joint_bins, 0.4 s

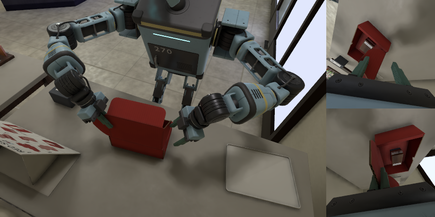R joints 117 35 -90 83 -67 68 -51, 580 -106 172, -2 52 -85, -100 -6 -2, 3. L joints 112 45 -80 97 -76 72 -8, 542 146 181, 3 -48 -88, 85 48 -23, 64. Torso joints 400. Base. Camera 937 205 778, -63 -18 -76, -32 95 4

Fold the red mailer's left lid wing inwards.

128 128 128 128 128 128 128 1 125 110 134 119 123 125 79 148 128 128 128 128
